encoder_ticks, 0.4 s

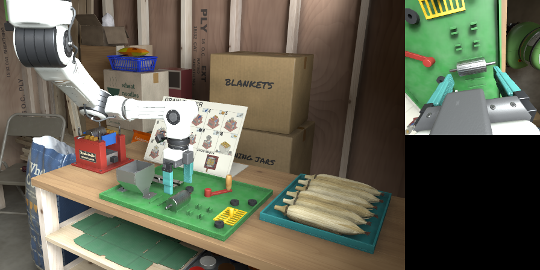R joints -34 57 100 113 -56 -95 10, 623 -190 86, 0 0 -100, -100 1 0, 94. Torso joints 553. Base. Camera -237 -798 544, 82 50 -27, 52 -85 2
1663,2696,3191,3336,1413,973,2158,94,553,0,0,2048

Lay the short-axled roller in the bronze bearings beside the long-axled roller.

1659,2684,3208,3315,1432,994,2171,94,553,0,0,2048
